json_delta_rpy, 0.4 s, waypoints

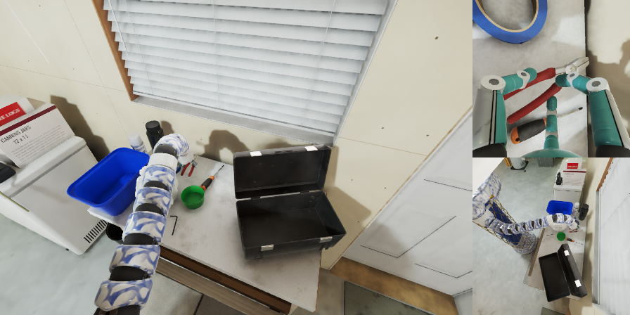R 1039 29 76, 41 16 -90, 74 -64 22, 40, tips 0 -33 146, 14 8 142, -30 19 147. Camera 396 -501 864, 68 27 -69, 37 -93 0

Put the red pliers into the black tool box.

{"arm": {"position": {"x": -0.1, "y": 0.2, "z": 108.6}, "grip": 0.18, "thumb": {"thumb_x": 0.0, "thumb_y": 13.5, "thumb_z": -4.5}, "index": {"index_x": -0.1, "index_y": -0.1, "index_z": 0.0}, "middle": {"middle_x": 12.5, "middle_y": -18.0, "middle_z": -6.4}}}
